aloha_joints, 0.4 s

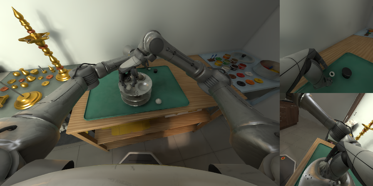R joints 66 29 -43 116 95 -83 1, 477 66 180, -20 -2 -98, -10 99 0, 15, tips 15 29 134, 17 71 135, 7 48 70, -11 45 62. L joints 71 21 -63 59 69 -41 48, 836 -51 48, -10 -49 -87, -98 21 0, 19, tips 14 -26 134, 16 -75 135, 7 -47 80, -11 -43 72. Torso joints 643. Camera 133 1 537, 63 1 -78, 2 -100 0
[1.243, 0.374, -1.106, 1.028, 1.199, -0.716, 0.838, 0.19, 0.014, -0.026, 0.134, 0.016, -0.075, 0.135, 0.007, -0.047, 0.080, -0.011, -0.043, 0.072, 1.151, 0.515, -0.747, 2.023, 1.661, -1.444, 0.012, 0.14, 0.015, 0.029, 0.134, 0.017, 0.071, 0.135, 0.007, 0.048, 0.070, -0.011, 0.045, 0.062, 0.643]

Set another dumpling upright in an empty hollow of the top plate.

[1.242, 0.374, -1.106, 1.029, 1.199, -0.716, 0.838, 0.18, 0.015, -0.025, 0.134, 0.016, -0.075, 0.135, 0.007, -0.047, 0.080, -0.011, -0.044, 0.071, 1.135, 0.512, -0.759, 2.023, 1.644, -1.436, 0.001, 0.13, 0.015, 0.028, 0.133, 0.017, 0.072, 0.135, 0.007, 0.048, 0.070, -0.011, 0.045, 0.062, 0.643]
